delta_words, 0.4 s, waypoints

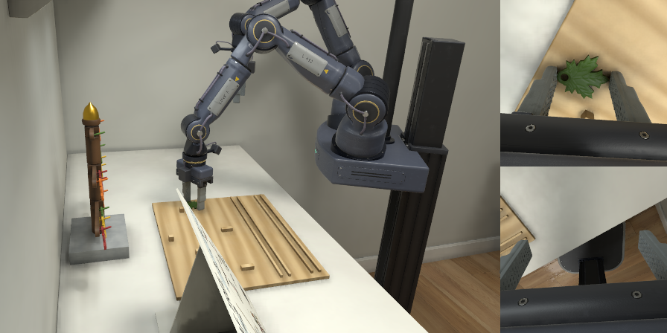R -16 305 1450, 0 100 0, 12 0 99, 110. L -129 568 1173, 0 100 0, 71 0 -70, 53. Base. Camera 591, 2 36 93, 100 -6 0

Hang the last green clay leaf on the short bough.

R right 0 tipaway 0 L left 1 up 15 near 1 tipaway 0 close 6 B500500500
